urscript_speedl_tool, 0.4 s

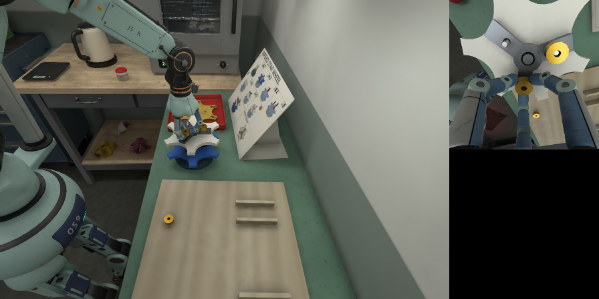R -115 487 581, 0 100 -1, 67 0 -75, 21, tips 0 -19 145, 16 9 145, -17 8 146. Base. Camera 631, 2 70 72, 100 -3 0

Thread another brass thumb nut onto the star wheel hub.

speedl(in_tool([0.001, -0.002, 0.003, 0.00, 0.01, 2.13]), a=5)
rq_move(243)
set_thumb([0.000, -0.006, 0.002])
set_index([0.013, 0.005, 0.007])
set_middle([-0.008, 0.008, 0.008])
set_base([0.000, 0.000, 0.000])
